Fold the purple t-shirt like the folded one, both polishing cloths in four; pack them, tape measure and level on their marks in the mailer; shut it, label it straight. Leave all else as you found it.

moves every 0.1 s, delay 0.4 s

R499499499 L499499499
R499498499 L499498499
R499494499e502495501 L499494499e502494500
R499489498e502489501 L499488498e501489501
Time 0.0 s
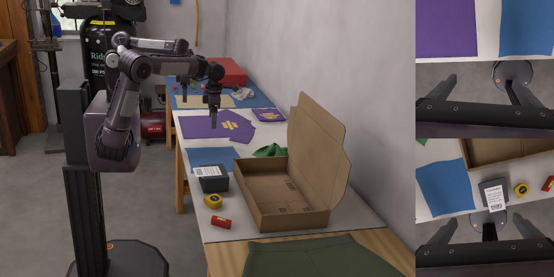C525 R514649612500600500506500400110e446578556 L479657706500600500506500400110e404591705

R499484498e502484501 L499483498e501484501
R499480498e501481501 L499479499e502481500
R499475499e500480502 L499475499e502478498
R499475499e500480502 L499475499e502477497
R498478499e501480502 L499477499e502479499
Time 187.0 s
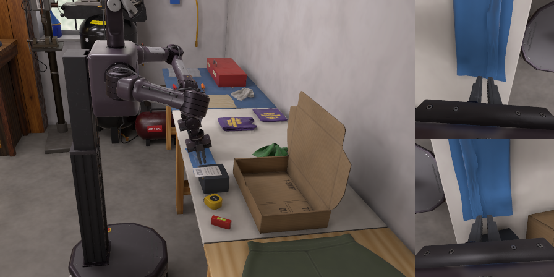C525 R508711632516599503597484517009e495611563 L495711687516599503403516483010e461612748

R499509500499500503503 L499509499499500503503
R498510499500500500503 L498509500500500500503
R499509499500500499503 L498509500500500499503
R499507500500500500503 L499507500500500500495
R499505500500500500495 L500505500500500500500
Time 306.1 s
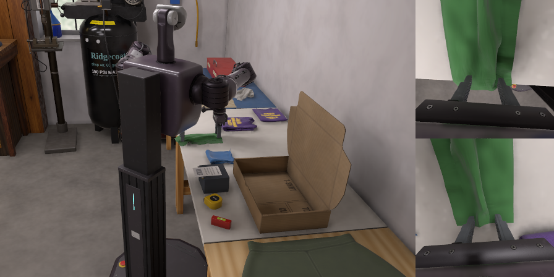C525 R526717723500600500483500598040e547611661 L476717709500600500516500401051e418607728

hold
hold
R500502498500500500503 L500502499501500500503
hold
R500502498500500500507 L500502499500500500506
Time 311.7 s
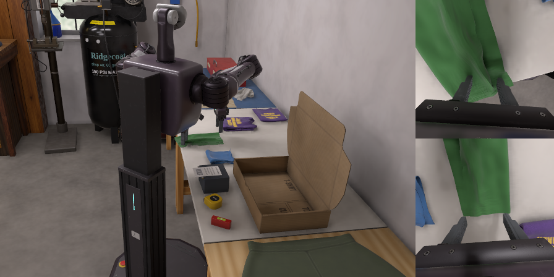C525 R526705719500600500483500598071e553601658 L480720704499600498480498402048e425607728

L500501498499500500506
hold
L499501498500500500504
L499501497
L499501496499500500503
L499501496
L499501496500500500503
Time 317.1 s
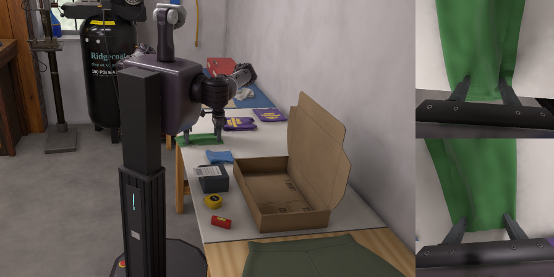C525 R525720720501600500483500598072e549611661 L482720707500600500517500401056e424609728

L496501500501504500500
L496501500500504501500
L496501500500504501500
L496501500501504500500
L496501499501503500500
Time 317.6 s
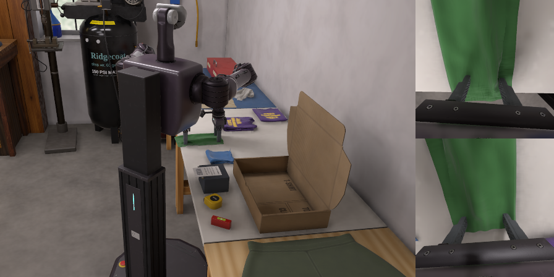C525 R525720720501600500483500598070e548611661 L480720708501600500509500400056e423609728

L496501499500502501500
hold
R501497498 L498497499
R501491498 L498491499501501500500
R500482498 L499483500
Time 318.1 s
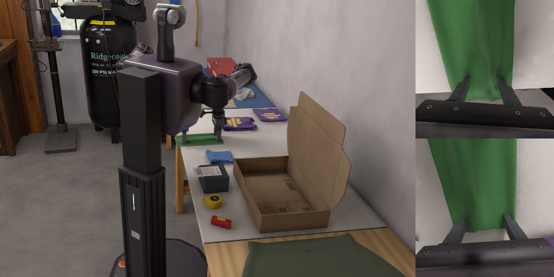C525 R525720720501600500483500598070e549611661 L479720708501600500503500400056e422608728

R500476498 L499478499500501500500e496484499
R500474498 L499476498e497484498
R500475498 L499477499500501501500
R500480499 L499482499
R500486499 L499488499500501500500
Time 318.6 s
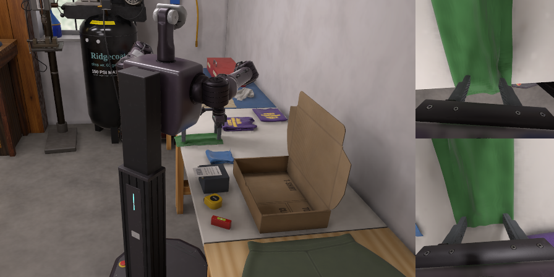C525 R525713720501600500482500598070e550607660 L478714708501600500502500400056e420604728

R501493499 L500494499
hold
hold
R500500498
hold
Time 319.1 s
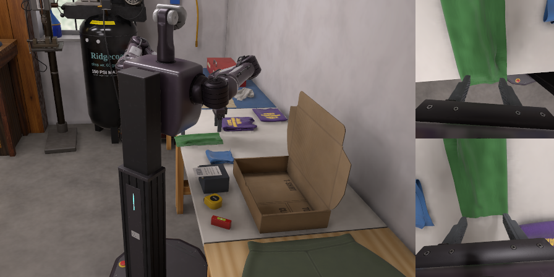C525 R525704720501600500483500598070e552602658 L478706708500600500500500400056e417599727

hold
hold
hold
L501499498
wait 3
B500502498
B499506494
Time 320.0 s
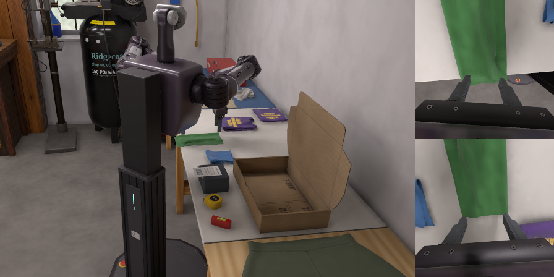C525 R525704720501600500483500598070e552602658 L478705708500600500500500400056e417599727

B497513487
B495521480
B493528473
B492534467
B492539461
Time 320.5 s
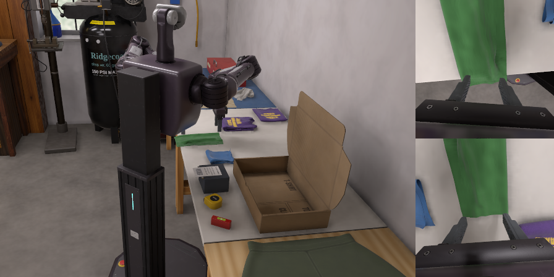C525 R525704719500600500484500599070e550602657 L478705708500600500498500400056e417599729

B491545456
B490549451
L499500500 B490553447
B490557444
B489560441
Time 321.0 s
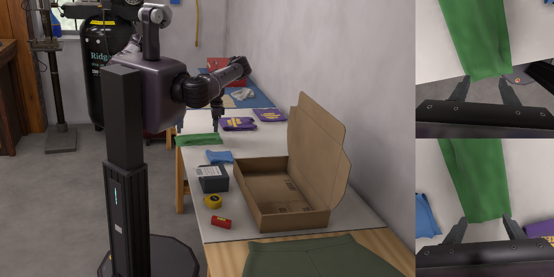C525 R520704717500600500498500600070e537602652 L472705712500600500485500401056e415599741

B488562439
B488562438
B488563438
B489563438
B489561440
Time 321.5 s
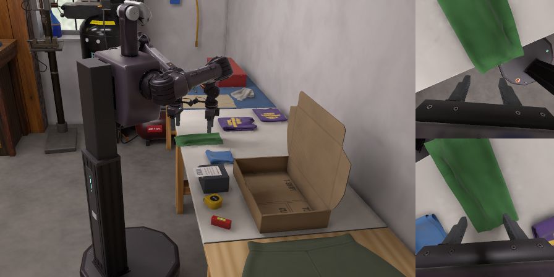C525 R512704714500600500520500598070e515602647 L465706720500600500463500407056e415599761

B489559441
B489556444
B490553448
B490549452
B491543457
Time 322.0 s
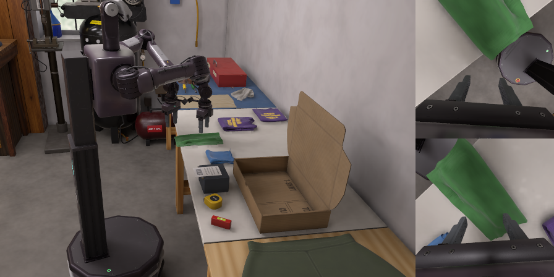C525 R504704713500600500542500591070e491602647 L459706731500600500443500418056e421599781

B492538462
B493532468
B494526474
B496519481
B497512488
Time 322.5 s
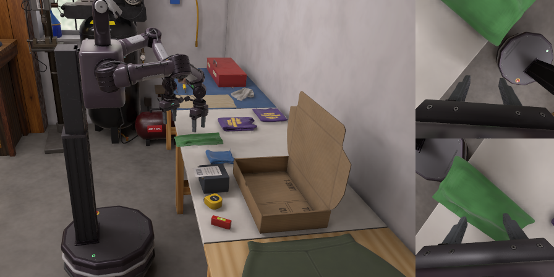C525 R498704714501600500558500582070e473602651 L457706739500600500429500430056e428599795

B499505494
hold
hold
hold
hold
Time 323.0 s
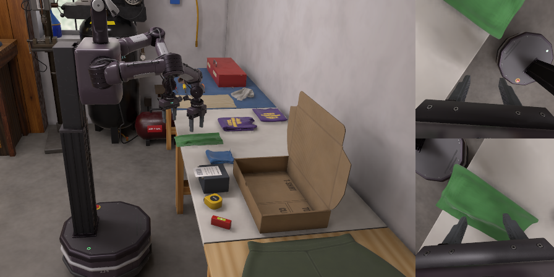C525 R495704714500600500563500577070e467602653 L456706742500600500424500434056e431599800

R497499499503504496496 L500499499501505495497
R495498497506508493491 L501498498503510489500
R492497494508510492500 L501498495504512487500
R488497491508510492486 L501497493503512488496
R484497489508510492500 L501497492503512488500
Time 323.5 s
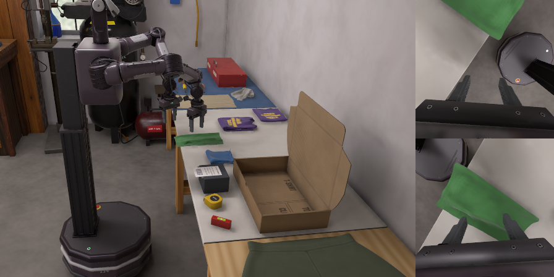C525 R495704714503600501565497576070e467601651 L457706742503600500422502437056e431599800

R481496489508510492495 L501498492503512488500
R479496487508510492500 L500498491503512488500
R478496486508509492495 L500497490504512487495
R477496485508509492500 L500497489504512487500
R477497484507510492496e499500486 L500497488503512488500e502513500
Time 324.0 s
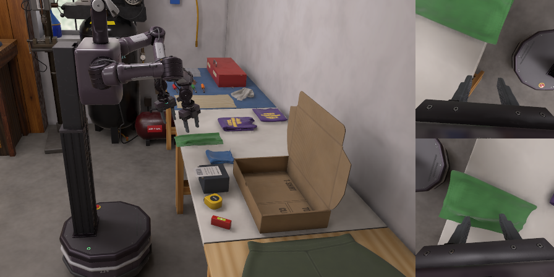C525 R488703710520597513576476560051e468601635 L457705738527596502413525457049e432599800

R478498484507510493500e499501491 L500497489503512488500e499515504
R479498485507509492500 L500498491503511488500e498516505
R480501484508508490500 L501500491503507487500e500521501
R480504483509507488500 L500502490503503487497
R479508482510506487500 L500506489503501487500
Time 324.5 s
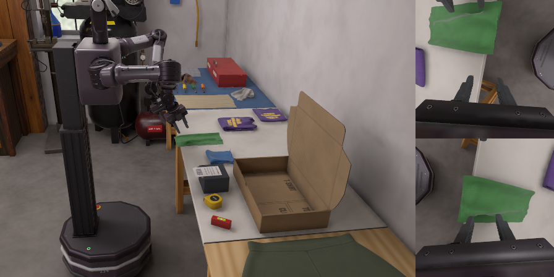C525 R476701702539590521580456541043e467602625 L458703733549587498415548479044e434603798

R480511482510506486500 L501510488502500486500
R484512486510506486500 L500513487502500486500e516528474
R489513491510505487500 L499515488503500486500e515533472
R496514497507503486500 L499516488503501486500
R500514502504501485500 L499516489503501486500
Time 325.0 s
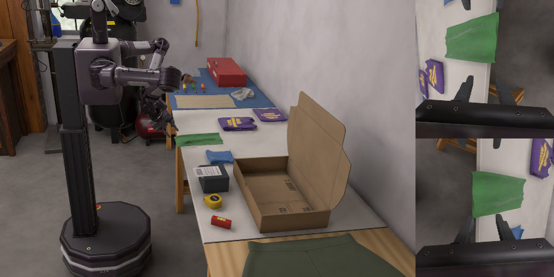C525 R465704694561574528571433521043e467612624 L458706727569572497428568487041e439616793

R500517505503500486500 L500515489503500486500
R499518507503500486500 L500515490502500486500
R498517508503500486500 L500513491502501486500
R498515508504500487500 L499510492503501486500
R499510506503500487500e488528514 L499506495503501487500
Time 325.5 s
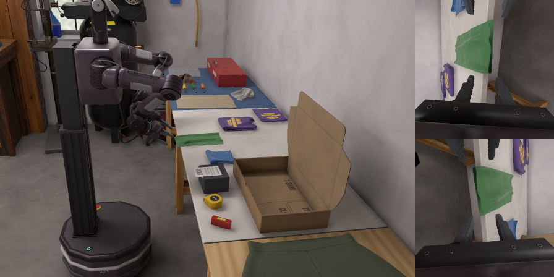C525 R462713692580552532551415509043e467624640 L458715721586552500449585491041e443633777

R499506504503500487500e488527507 L500503497502501488500
R499502502502500492500e493516503 L500500498501500492500
hold
hold
L499500501
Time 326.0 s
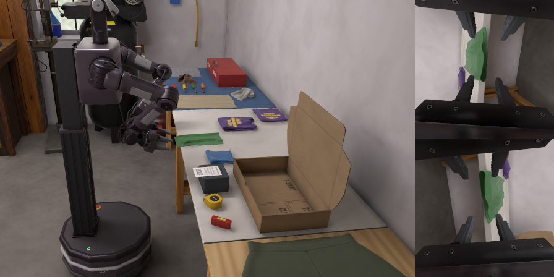C525 R462720696590527534528404505043e462641650 L458720718596528499472596495041e442644764

R500500499
R502500500 L501500500
R504500501 L504499500
R507500502 L508499501
R510499502 L511500503
R512499502e502494502 L512500503
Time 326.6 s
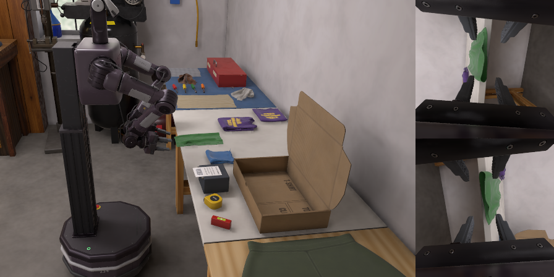C525 R462721696591526534526403504043e461642650 L458721718597525500475597495041e442645764

R513500502e501496502 L513500502
R513500502e501495504 L512500502
R512500502e501495505 L511500502
R509499502 L508499502
R505499502 L505500501
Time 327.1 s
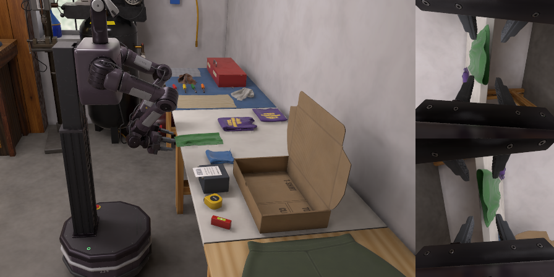C525 R468721697590526534526403504043e462639651 L464721719597525500475597495041e444642762

hold
L500499500
R499500500500500500491 L499499500500500500492
hold
R499499500
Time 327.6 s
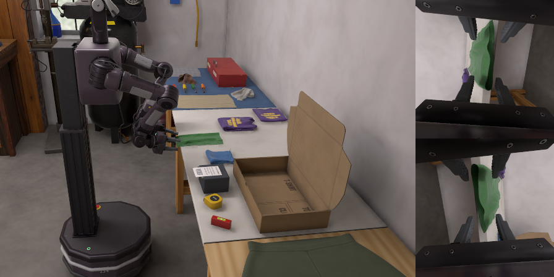C525 R473721698591526534526403504043e462638653 L469721719597525500475597495041e445639761

hold
hold
hold
hold
hold
hold
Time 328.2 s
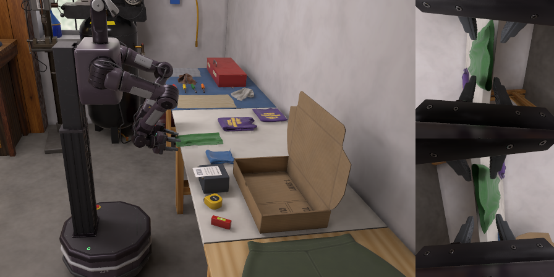C525 R473721698591526534526403504043e462638653 L469721719597526500474597495033e446639761

hold
R499499499500500499492 L499499500500500500492
hold
R499500500500500500500 L499499499
hold
R499499500
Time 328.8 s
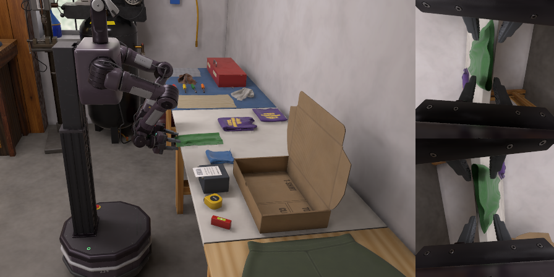C525 R473721698591525534526403504027e462638653 L469721719597526500474597495033e445639761

hold
hold
R499499500500500500491 L499499500500500500492
hold
hold
hold
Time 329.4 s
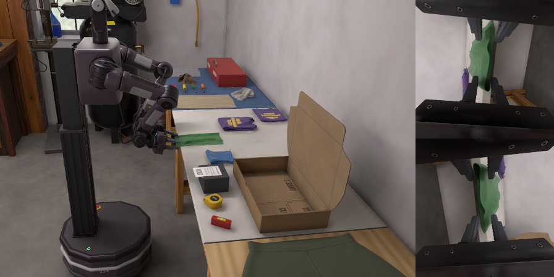C525 R473721698591525534525403504026e462638653 L469721719597526500474597495025e445639761

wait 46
R499499500500500500493 L499499500500500500491
hold
hold
hold
R499499499500500500497 L500499500500500500503
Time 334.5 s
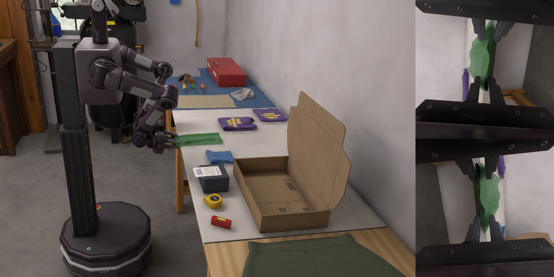C525 R473721698591525534525403504017e462638653 L469721719597526500474596495017e446639761

hold
R499501499500500500505
R499501500500500500495 L499500499500500499495
hold
hold
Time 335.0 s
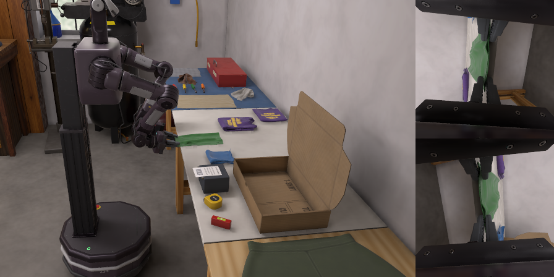C525 R473720698591525534525403504004e463637652 L469721719597526500474596495007e446639761

L499499500
L498502500500500501500
hold
hold
hold
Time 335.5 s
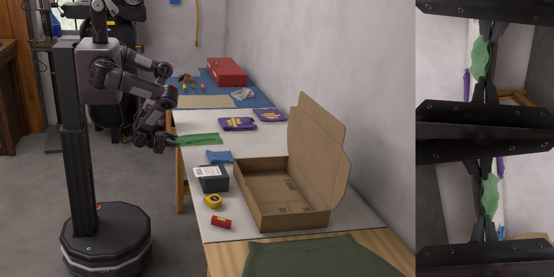C525 R473720698591524534524403504003e462638653 L469720719597524500476597495003e446639761

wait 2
R499497499499500505500 L499497501499500505500
R499493500498500508500 L499492501499500508500
R500488501498500508500 L501488501498500508500
R501486501498500508500 L501486501498500508500
R503485501498500509500 L502485501498500509500
R504484501498500510500 L504485501498500510500
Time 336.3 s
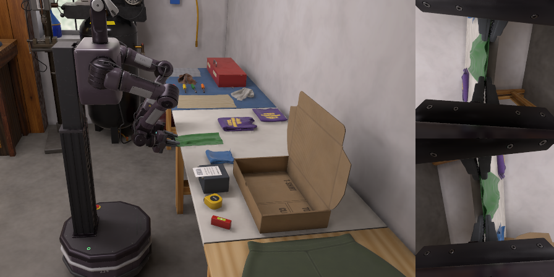C525 R473719698589530534530405505003e464634651 L469719720595530500470595495003e446636763

R506484502497500511500 L507484502498500511500
R508484503497500512500 L508484503497500512500
R510483503497500513500 L510483503497500513500
R511483502497501513500 L511483504497500513500
R513484502496501513500e486439502 L513484504497500514500e494441496
